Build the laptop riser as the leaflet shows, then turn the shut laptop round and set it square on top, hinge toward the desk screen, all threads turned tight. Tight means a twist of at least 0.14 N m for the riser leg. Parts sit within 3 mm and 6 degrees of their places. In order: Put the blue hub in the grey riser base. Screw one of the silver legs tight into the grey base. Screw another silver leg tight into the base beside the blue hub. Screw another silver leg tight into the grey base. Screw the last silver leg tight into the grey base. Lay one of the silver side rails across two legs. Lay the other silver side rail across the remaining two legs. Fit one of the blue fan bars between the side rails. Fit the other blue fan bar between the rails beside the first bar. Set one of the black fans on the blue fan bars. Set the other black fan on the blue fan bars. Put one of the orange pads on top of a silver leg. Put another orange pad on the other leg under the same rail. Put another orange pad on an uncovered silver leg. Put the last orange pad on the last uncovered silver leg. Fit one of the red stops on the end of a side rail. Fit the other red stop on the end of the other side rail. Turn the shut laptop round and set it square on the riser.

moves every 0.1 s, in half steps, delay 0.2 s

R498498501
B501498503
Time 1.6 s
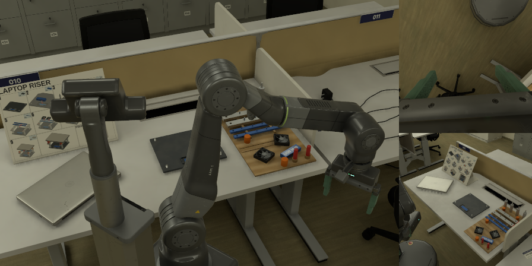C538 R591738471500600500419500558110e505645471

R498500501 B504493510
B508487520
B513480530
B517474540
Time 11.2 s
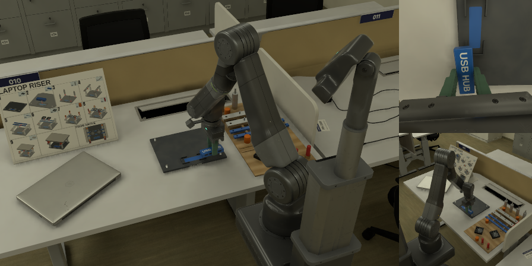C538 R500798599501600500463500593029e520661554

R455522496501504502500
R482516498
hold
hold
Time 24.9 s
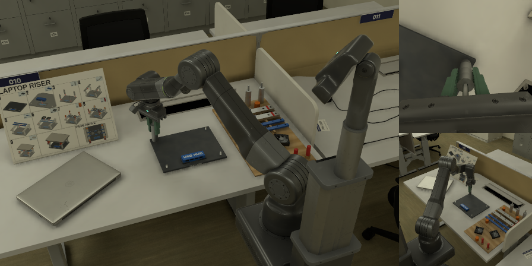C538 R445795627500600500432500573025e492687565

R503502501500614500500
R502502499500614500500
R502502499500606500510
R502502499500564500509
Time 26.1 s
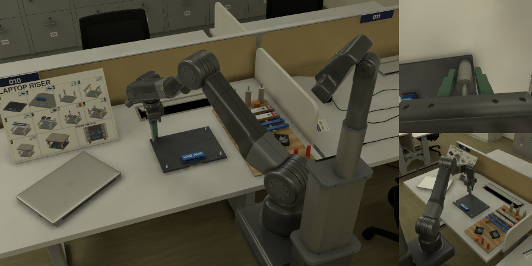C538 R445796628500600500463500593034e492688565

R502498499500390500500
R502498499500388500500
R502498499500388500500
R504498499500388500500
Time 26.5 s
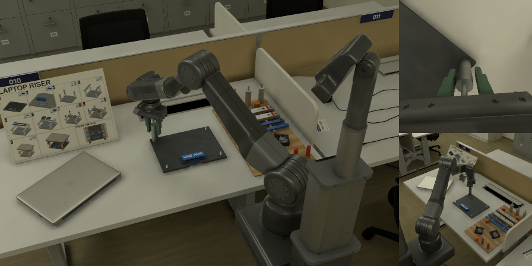C538 R445796628500600500407500536034e492688565

R502498499500388500500
R502498499500388500500
R501498497500390500500
R503498497500390500500
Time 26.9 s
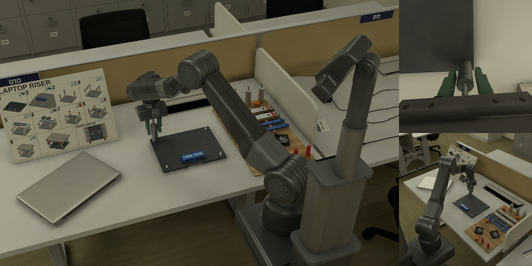C538 R445796628500600500407500465034e492688565

R502498499500388500500
R502498499500388500500
R502498499500388500500
R504498499500388500500
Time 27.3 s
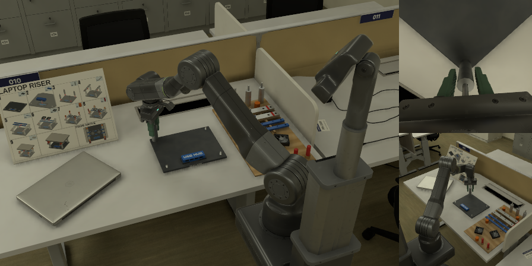C538 R445796628500600500463500407034e492688565

R502498499500388500500
R502498499500390500500
R502498499500390500500
R504498499500388500500
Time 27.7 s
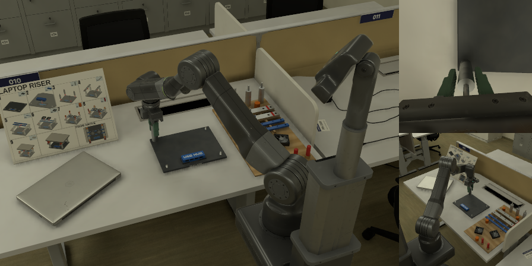C538 R445796628500600500552500415034e492688565

R502498499500388500500
R502498499500388500500
R502498499500388500500
R504498499501388502500
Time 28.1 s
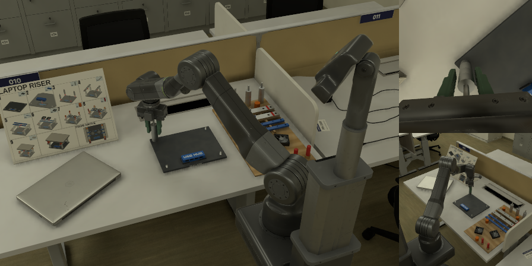C538 R445796628501600500596499471034e492688565

R502496499501396502483
R502496499500432500500
R501498497500470500500
hold
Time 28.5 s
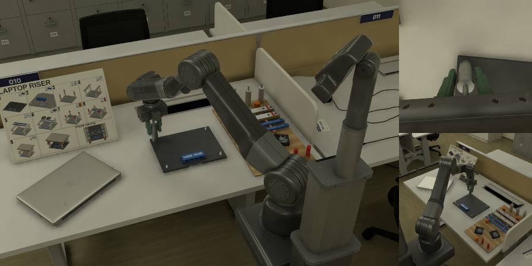C538 R445796628500600500587500549034e493687565

hold
hold
hold
R502498499500546500500
R502498499500594500500
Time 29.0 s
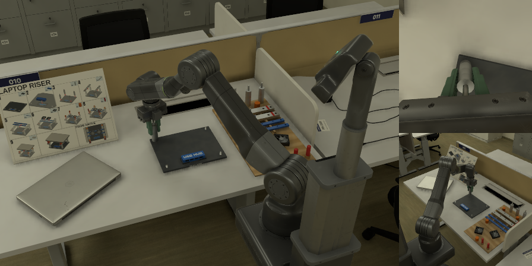C538 R445796628500600500580500560025e492687565

R502498499500612500500
R501498497500612500500
R501498497500612500500
R501498497500612500500
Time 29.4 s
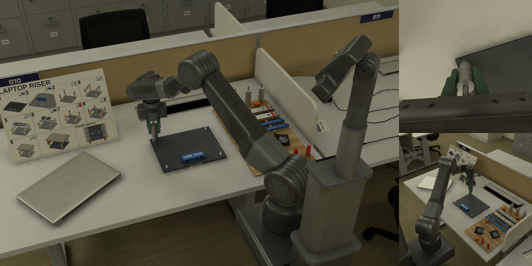C538 R445796628500600500600500500025e492688565

R499498498500612500500
R499498498500612500500
R499498498500614500500
R499498498500614500500
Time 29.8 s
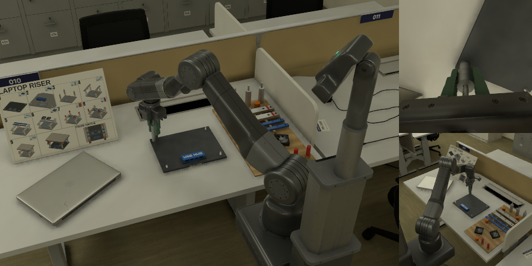C538 R445796628500600500567500426025e492688565

R499498498500612500500
R498498501500612500500
R498498501500612500500
R498498501500612500500
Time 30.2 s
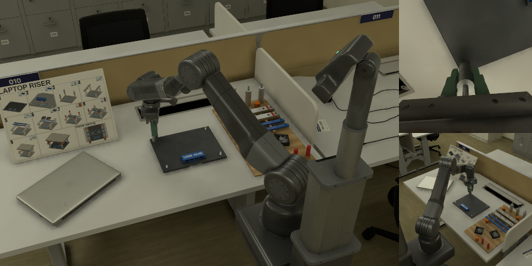C538 R445796628500600500490500400025e493687565

R498498501501612502500
R498498501500614500500
R499498503500614500500
R499498503500612500500
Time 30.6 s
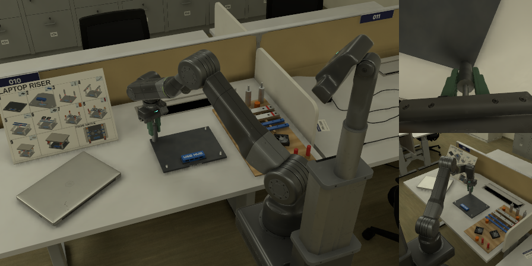C538 R445796627500600500420500440025e493687565

R499498503502612499500
R501498502502612499500
R501498502502612499500
R501498502502612499500
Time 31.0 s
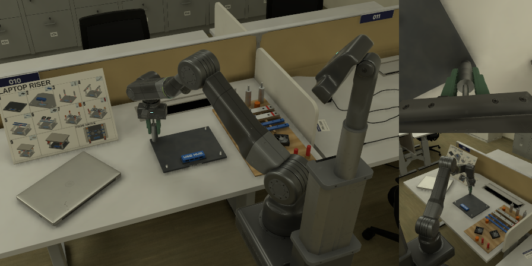C538 R445796627500600500402500520025e492688565

R501498502500614500500
R503498501500614500500
R503498501502612499500
R503498501500612500500
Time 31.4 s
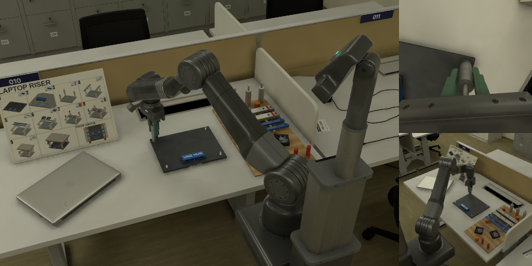C538 R445796627500600500449500586025e492688565

R503498501500612500500
R503498501500604500510
R502498499500564500509
R502498499500512500500
